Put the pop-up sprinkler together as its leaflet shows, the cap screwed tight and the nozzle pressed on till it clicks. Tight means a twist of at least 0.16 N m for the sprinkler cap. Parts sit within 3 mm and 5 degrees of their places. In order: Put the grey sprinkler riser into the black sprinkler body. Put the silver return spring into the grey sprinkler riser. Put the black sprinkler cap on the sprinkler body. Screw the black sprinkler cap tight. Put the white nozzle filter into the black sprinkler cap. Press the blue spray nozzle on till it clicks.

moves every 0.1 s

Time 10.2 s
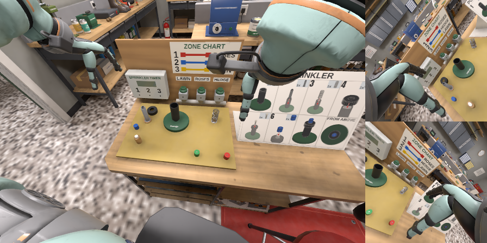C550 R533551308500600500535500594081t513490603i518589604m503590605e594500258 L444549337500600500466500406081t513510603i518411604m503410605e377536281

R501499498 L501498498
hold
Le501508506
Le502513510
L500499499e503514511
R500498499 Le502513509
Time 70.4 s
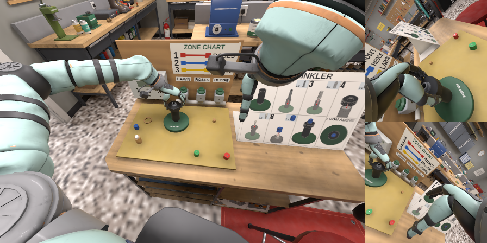C550 R533552308500600500534500594081t513490603i518589604m503590605e594500258 L487600359500600500401500490048t517492605i517432605m503431605e406539316

L501501499500507500500t487478496m502506499
L501501499500507500500
L501501500500507500500
L501501501500507500500
L500501502500507500500
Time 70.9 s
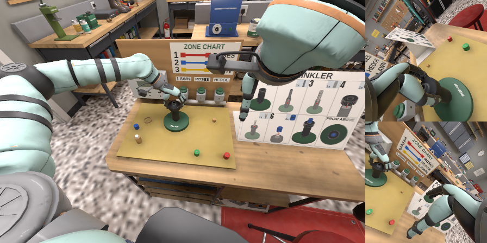C550 R533551308500600500535500594081t513490603i518589604m503590605e594500258 L487600358500600500400500501047t517492605i518434605m504431605e408541318

L501501502500507500500i501510499
L501501501500510500500
L501501501500514500500
L501501501500517500500
L501501502500518500500
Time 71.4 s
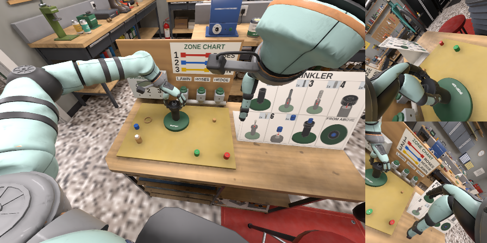C550 R533551308500600500535500594081t513490603i518589604m503590605e594500259 L486600358500600500402500521044t517490605i519436605m504431605e411543320

L502501502500515500500
L503501502500510500500t497480497i498508499m499506499
L504500502500508500500i498506499
L504500501500507500500
L504500500500506500500t493480497
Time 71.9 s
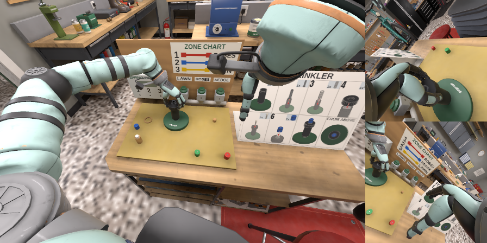C550 R533551308500600500535500594081t513490603i518589604m503590605e595500258 L486600358500600500408500539042t521490605i518438605m504433605e414545321

L504500500500505500500m500504499e508500504
L504500501500504500500t491480497
Lt490480497i500506499
Lt488480497
hold
Lt490481497m501503499
Lt494491500i500503500m500501500
L504498500t500501500i500499500m499500500
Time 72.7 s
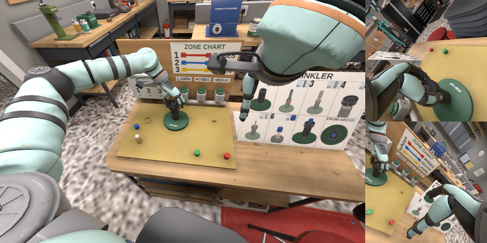C550 R533551308500600500535500594081t513490603i518589604m503590605e595500258 L486600358500600500410500543042t522491604i518438605m504434605e416545322

L504496500m500499500
L503495500t499501500i500498500m500498500
L501489499t497500500i500497500m500497500
L500481498t496501500i500496500m500496500
L501483498500486500500t492507500i500487500m500491500
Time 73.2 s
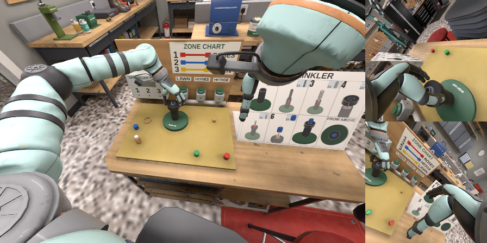C550 R533551308500600500535500594081t513490603i518589604m503590605e594500257 L486596358500600500410500544049t523495604i518435605m503431605e415543320

L501491498500465501500t491506500
L500496499500452501500t493503500e477480485
L499497499500448500500t495500500
L500497498501461499500t497499500i499499500
L502497498501483499500
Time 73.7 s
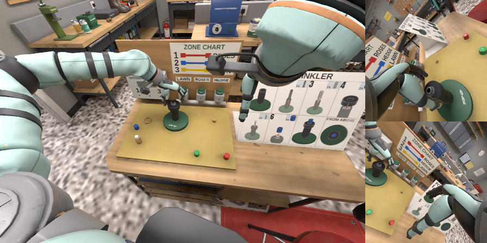C550 R533552308500600500535500594081t513490603i518589604m503590605e594500258 L486594358500600500405500469063t514499604i518423605m503423605e405533314

L502498499500496500500
hold
Lt500499500i500501500m500501500
L499492498t500493500i500507500m500506500
L498483497t500488500i500512500m500512500
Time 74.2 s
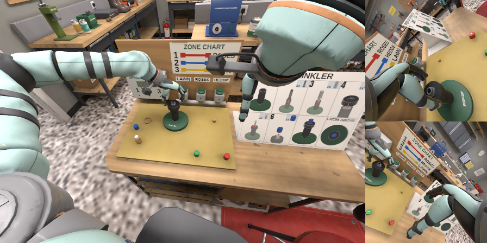C550 R533552308500600500535500594081t513490603i518589604m503590605e594500257 L486593358500600500406500466060t513497604i517425605m503425605e404532313

L493477493500496500500t500488500i500513500m500512500
L484476487500491500500t500493500i500503500m500507500
L477487483500487500500t500495500i500503500m500501500
L474503482500484500500t499500500i500503500m500502500
L474514482500482500500t500497500m500503500
